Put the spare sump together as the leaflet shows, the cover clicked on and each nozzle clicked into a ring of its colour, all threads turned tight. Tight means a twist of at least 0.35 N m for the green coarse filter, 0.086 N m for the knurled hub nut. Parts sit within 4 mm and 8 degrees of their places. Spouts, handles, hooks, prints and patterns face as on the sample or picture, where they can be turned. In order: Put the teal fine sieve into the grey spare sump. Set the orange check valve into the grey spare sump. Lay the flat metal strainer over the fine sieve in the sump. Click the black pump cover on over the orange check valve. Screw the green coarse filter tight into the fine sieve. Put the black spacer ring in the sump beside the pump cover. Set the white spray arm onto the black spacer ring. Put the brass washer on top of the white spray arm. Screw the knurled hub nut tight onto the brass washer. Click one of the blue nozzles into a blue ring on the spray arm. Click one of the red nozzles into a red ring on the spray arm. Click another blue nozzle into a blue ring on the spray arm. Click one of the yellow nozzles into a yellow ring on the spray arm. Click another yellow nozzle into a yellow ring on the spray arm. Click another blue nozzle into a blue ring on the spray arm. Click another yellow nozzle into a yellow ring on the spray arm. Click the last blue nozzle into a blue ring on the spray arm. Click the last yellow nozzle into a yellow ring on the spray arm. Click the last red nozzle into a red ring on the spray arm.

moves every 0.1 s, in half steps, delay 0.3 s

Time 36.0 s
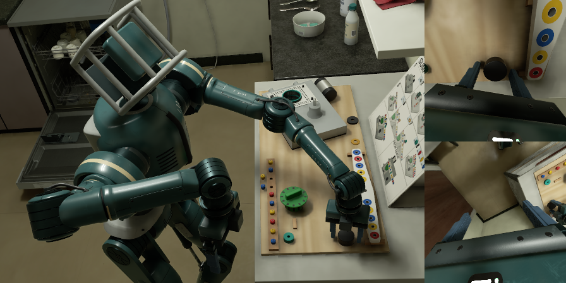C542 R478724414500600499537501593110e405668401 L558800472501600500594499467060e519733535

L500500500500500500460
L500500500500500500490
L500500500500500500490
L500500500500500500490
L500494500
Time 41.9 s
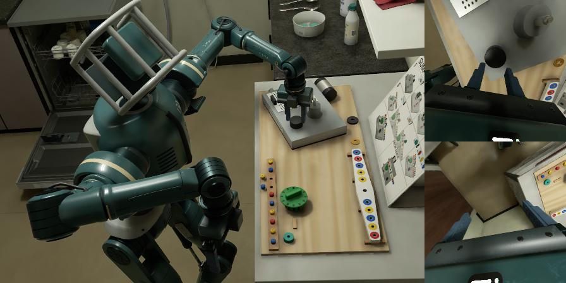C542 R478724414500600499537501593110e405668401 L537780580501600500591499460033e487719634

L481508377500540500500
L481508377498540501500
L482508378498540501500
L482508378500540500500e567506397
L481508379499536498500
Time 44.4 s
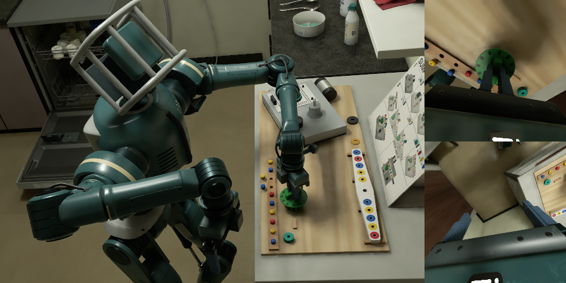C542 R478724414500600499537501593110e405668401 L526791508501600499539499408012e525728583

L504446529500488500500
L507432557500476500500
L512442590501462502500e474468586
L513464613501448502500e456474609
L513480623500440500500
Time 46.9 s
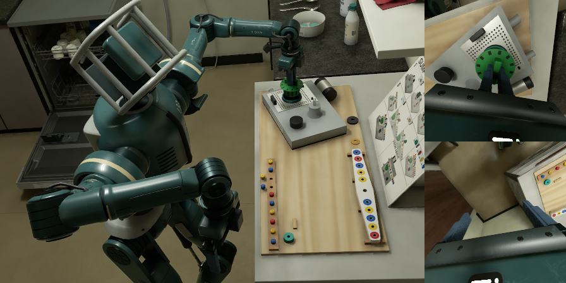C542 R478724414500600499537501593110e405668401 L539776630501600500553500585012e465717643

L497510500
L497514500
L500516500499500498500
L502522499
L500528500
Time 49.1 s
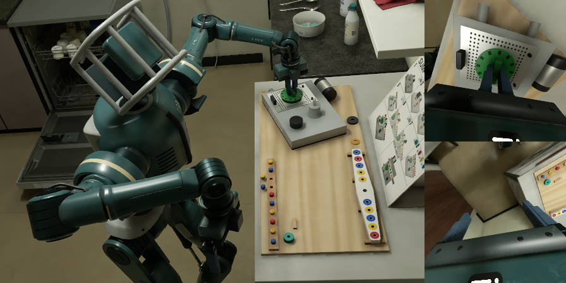C542 R478724414500600499537501593110e405668401 L539786630501600500600499508012e466716643

L500502500500618500500e501502502
L502502499500620500500
L502502499500618500500
L502502499500618500500e501502502
L502502499500620500500
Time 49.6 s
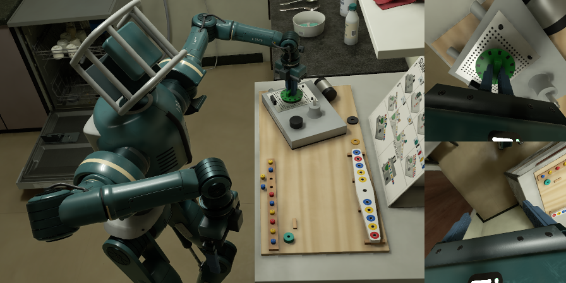C542 R478724414500600499537501593110e405668401 L539787630501600500551499414012e466717643

L502502499500620500500
L502502499500620500500
L502502499500618500500e501504502
L502502499500616500500
L502502499500596500500
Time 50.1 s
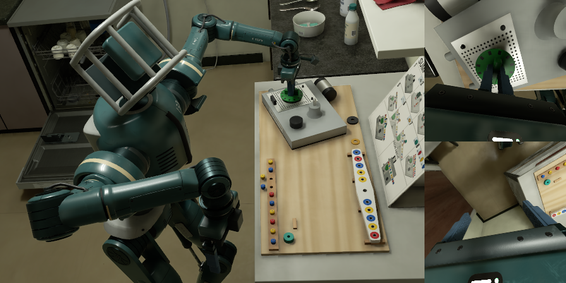C542 R478724414500600499537501593110e405668401 L539787630501600500446500416012e466716643

L502502499500572500500
L502502499500540500500
hold
hold
L502502499500528500500
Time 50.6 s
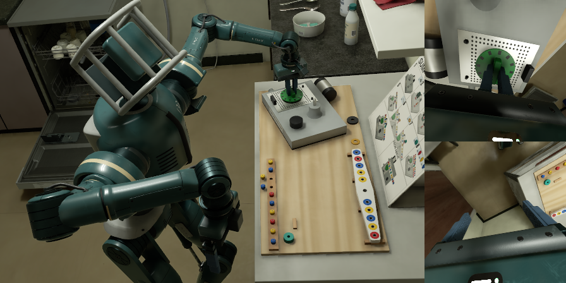C542 R478724414500600499537501593110e405668401 L539787630501600500401501487012e466716643

L502502499500556500500
L502502499500570500500e498506501
L502502499500574500500
L502502499500568500500
L502502499500556500500
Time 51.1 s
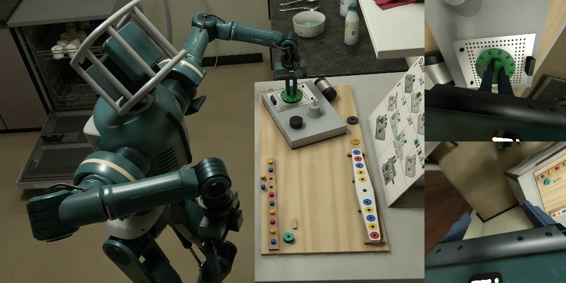C542 R478724414500600499537501593110e405668401 L539787630501600500401501516012e466717643

L502502499500544500500
L502502499500536500500
L502502499500530500500
L502502499500524500500
L502502499500520500500
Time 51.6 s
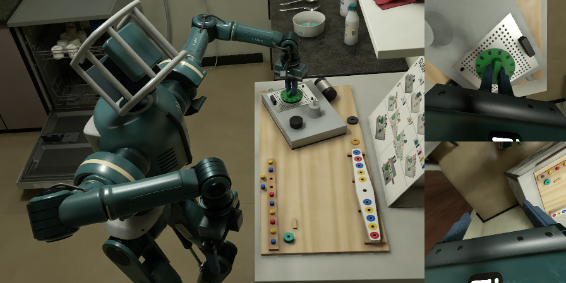C542 R478724414500600499537501593110e405669401 L539787630501600500423501564012e466717643

L502502499500518500500
L502502499500518500500
L500502500500518500500
L500502500500518500500
L500502500500518500500
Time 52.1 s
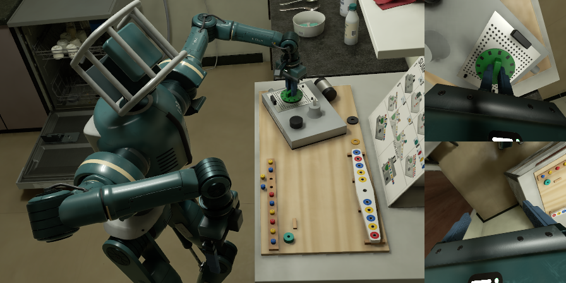C542 R478724414500600499537501593110e405669401 L539787630501600500439501579012e466716643

L502502499500518500500
L502502499500518500500
L500502500500518500500
Re500498500 L500502500500518500500e498508501
L500502500500518500500
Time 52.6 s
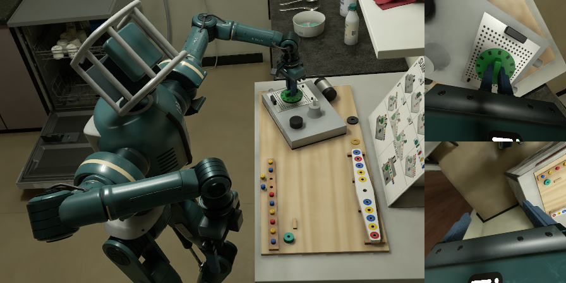C542 R478724414500600499537501593110e405669401 L539787630501600500453501588012e466716643

L500502500500520500500
L500500500500500500500
hold
hold
hold
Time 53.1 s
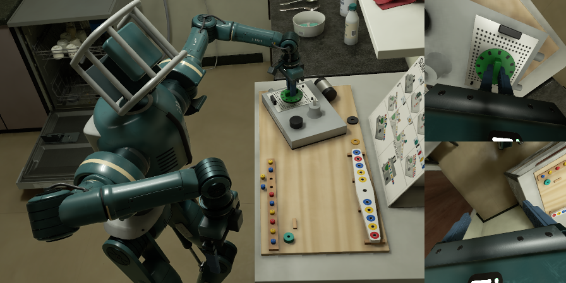C542 R478724414500600499537501593110e405668401 L539787630501600500465501594012e466717643

hold
L500500500500506500500
L500500500500514500500
L500500500500516500500
L500500500500514500500
hold
L500500500500508500500
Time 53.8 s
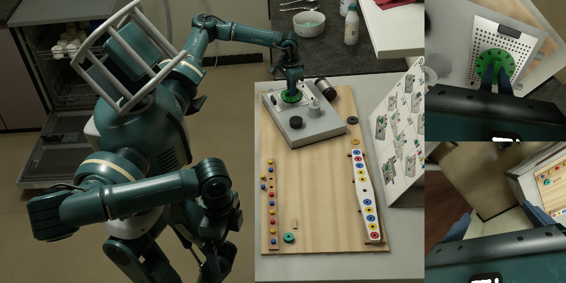C542 R478724414500600499537501593110e405668401 L539787630501600500468501595012e466717643

hold
hold
L500500500500504500510
L500500500500502500507
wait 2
L500496500
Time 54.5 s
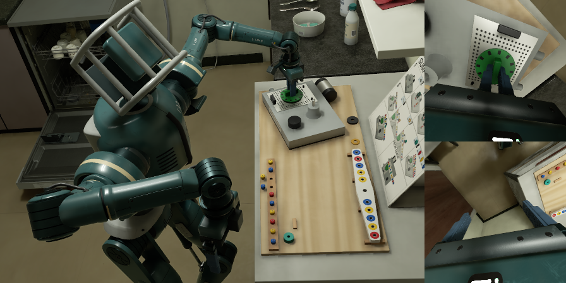C542 R478724414500600499537501593110e405668401 L539787630501600500469501595019e466717643

L500478500500502500500
L503460497500500500535
L522458486500496500500
L546470474500494500500
L574496460500488500500
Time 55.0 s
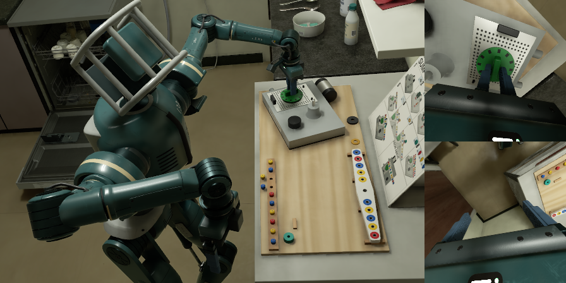C542 R478724414500600499537501593110e405668401 L539783630501600500470501596022e465717643

L592518450500482500500
L598530445500480500500
L598532445500478500500
L599534444500478500500e600514435
L599536444502478499500
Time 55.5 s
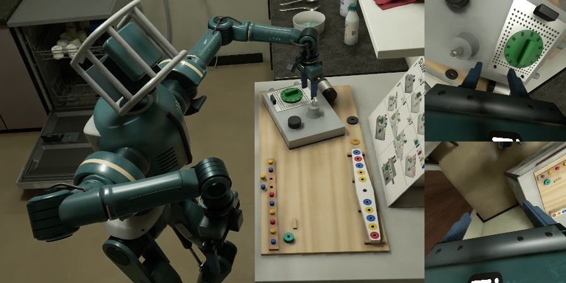C542 R478724414500600499537501593110e405668401 L559782619501600499459501591054e486719635

L599536446502480499500
L587540451502484499500
L562542465500488497500
L537542481
L516526494
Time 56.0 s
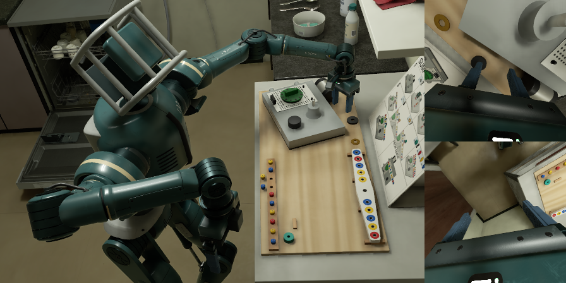C542 R478724414500600499537501593110e405668401 L585792604500600500442500582054e511725613

hold
hold
hold
hold
L501500502
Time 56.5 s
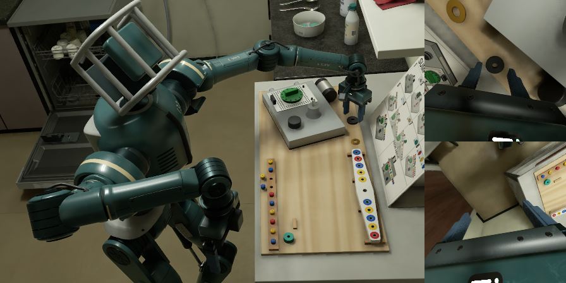C542 R478724414500600499537501593110e405668401 L590798601501600500440501580054e516728607

hold
L501500502
hold
hold
hold
L498502494501500502500
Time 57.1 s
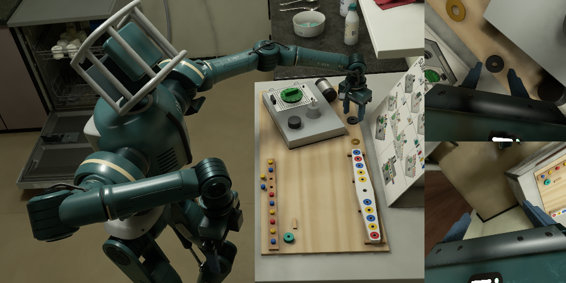C542 R478724414500600499537501593110e405668401 L590798601501600500440501580054e516728606

L495504491
L496508493
L499512498
L500514500
L500514500
L500510500
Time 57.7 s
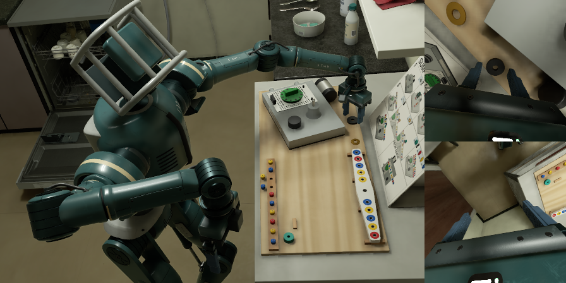C542 R478724414500600499537501593110e405668401 L589799600501600500440500580054e516728606

L500506500
hold
hold
L500500500498500501479
hold
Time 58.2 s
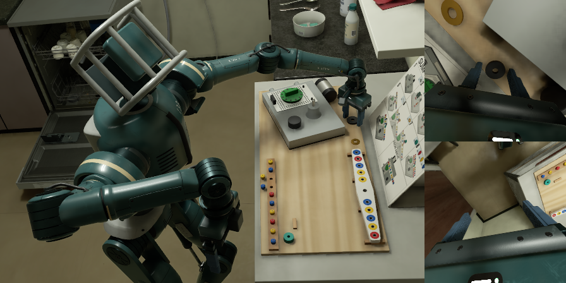C542 R478724414500600499537501593110e405668401 L589802600501600500440500580054e516730605

hold
hold
hold
hold
hold
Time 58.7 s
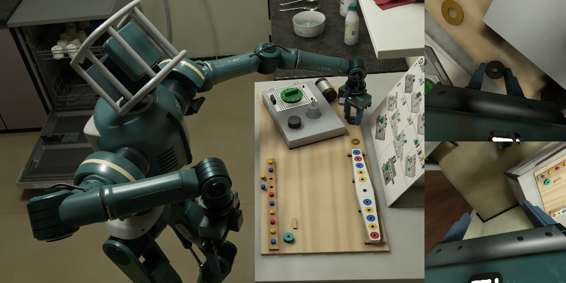C542 R478724414500600499537501593110e405668401 L589802600500600500440500580039e516730605

L500494500
L498482501
L489452502
L474424501
L453414504
L431416506
L416426506
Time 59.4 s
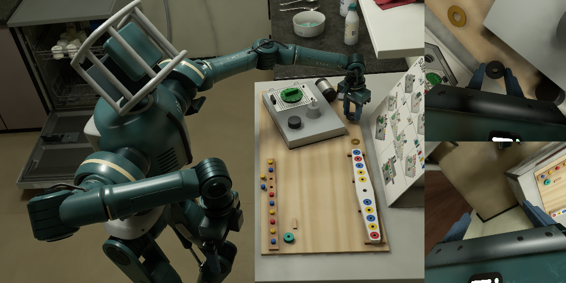C542 R478724414500600499537501593110e405668401 L587792600501600500440500580039e513725611

L410436506
L410444506
L416454506
L436480505
L460506503
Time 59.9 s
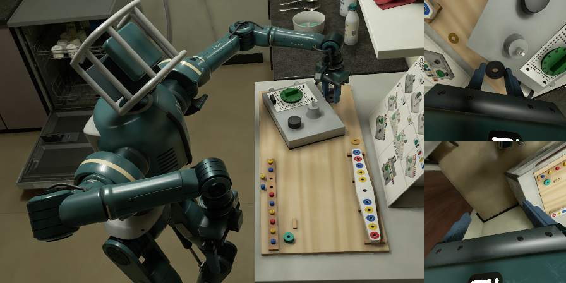C542 R478724414500600499537501593110e405668401 L565772602501600500440501580039e495718630

L482512500
hold
hold
hold
L500504500
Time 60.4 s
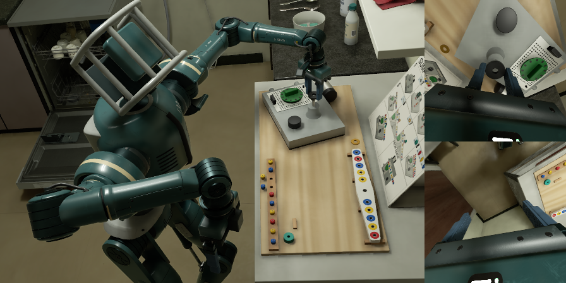C542 R478724414500600499537501593110e405668401 L555771603500600500440501580039e487718635

L498508501
L497510500
L498510501500500497500
L500512500
L500512500
L500512500
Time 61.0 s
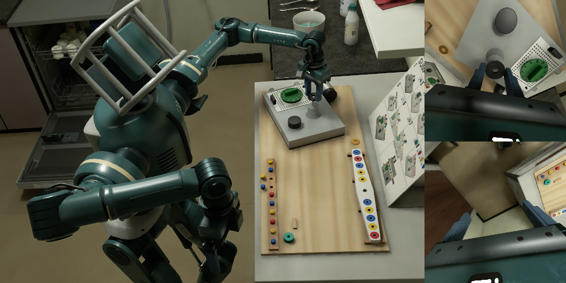C542 R478724414500600499537501593110e405668401 L555773603501600500440501580039e486718635

L500512500
L500512500
L500510500
L500510500
L500512500
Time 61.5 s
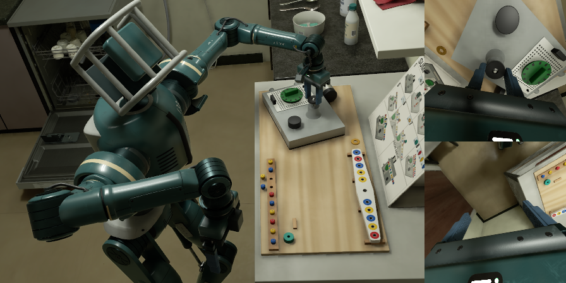C542 R478724414500600499537501593110e405668401 L555776603501600500440501580039e486719635

L500512500
L500512500
L500512500
L500510500
L500508500
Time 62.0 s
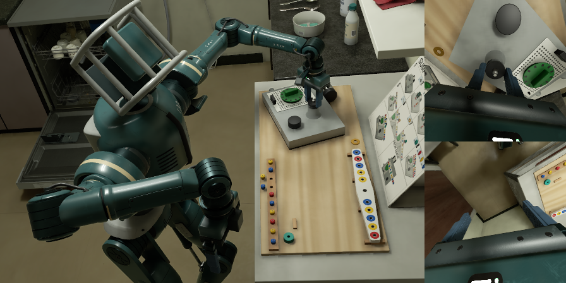C542 R478724414500600499537501593110e405668401 L555779603501600500440501580039e486719635

L500506500
hold
hold
hold
hold
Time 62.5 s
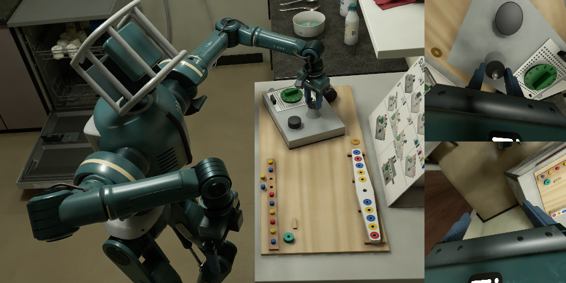C542 R478724414500600499537501593110e405668401 L555781603501600500440501580039e487719635

L500502500
hold
hold
L500502500500500500510
L500502500500500500509
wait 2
L500496500
L500486500
L502470490500498500517
L508446469500492500500
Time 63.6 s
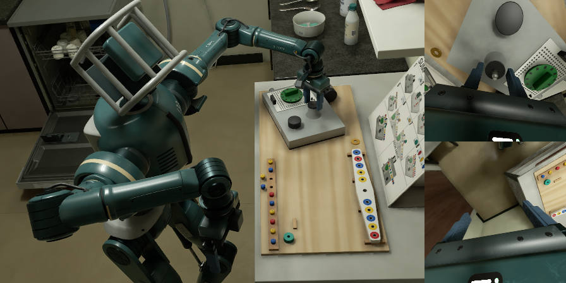C542 R478724414500600499537501593110e405668401 L555782603501600500440501580048e487719635

L519440439500486500500
Re500500500 L527466406500478500500e561492461
L533500385500472500500e575494446
L535520378500466500500e577500436
L533532379500464500500e575506428
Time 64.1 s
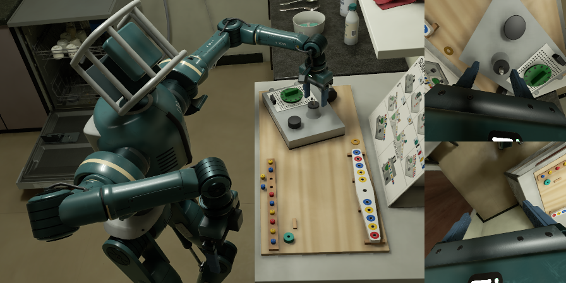C542 R478724414500600499537501593110e405668401 L557771593502600499434501575065e494718630

L533536379500464500500
L533536379500462500500
L534536381499462498500
L534536381499464498500
L534536381499464498500
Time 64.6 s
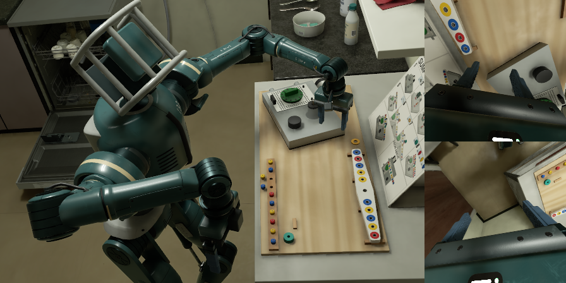C542 R478724414500600499537501593110e405668401 L567777560501600500413500550065e514720610

L533536379499466498500
L534534381499468498500
L529534393500472500500
L523532419499482498500
L515528453499490498500
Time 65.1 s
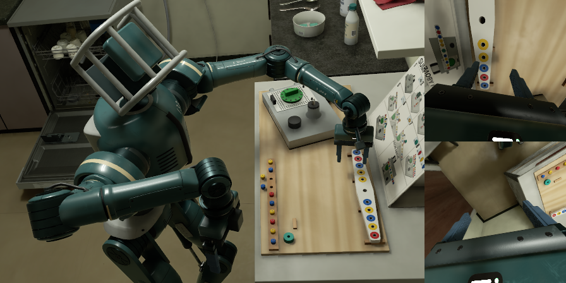C542 R478724414500600499537501593110e405668401 L576787527500600500402501519065e526725579

L508514482
hold
hold
hold
hold
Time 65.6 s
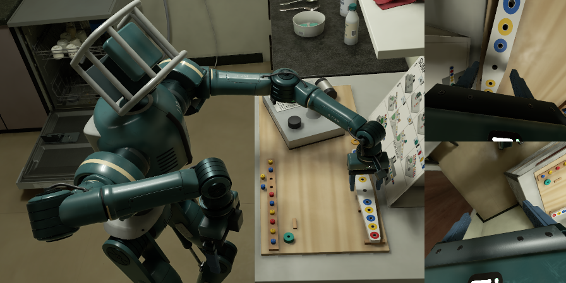C542 R478724414500600499537501593110e405668401 L580794512500600500400500506065e526729564

hold
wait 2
L500514500
L500528500
L500528500
L500520500
